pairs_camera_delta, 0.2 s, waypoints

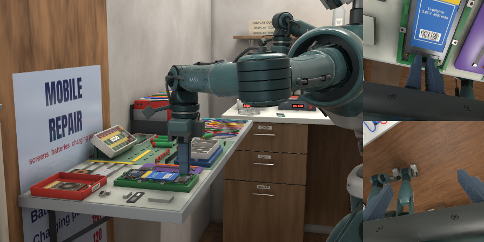R 362 -153 1633, -1 98 17, 52 -15 84, 110. L 7 109 1040, 1 99 17, 27 -16 95, 8. Base. Camera 1230, -1 -99 -17

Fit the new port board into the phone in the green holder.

L: position x=+0 y=+5 z=+2 rotation rx=+0.0 ry=+0.4 rz=+0.6 grip=-1
